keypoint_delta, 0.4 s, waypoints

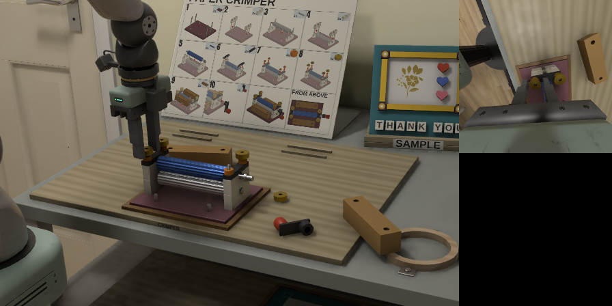R -172 500 1258, 0 100 0, 57 0 82, 31. Camera 611, -2 38 92, 100 5 0

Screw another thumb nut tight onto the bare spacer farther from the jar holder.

R500500499542500494457500508
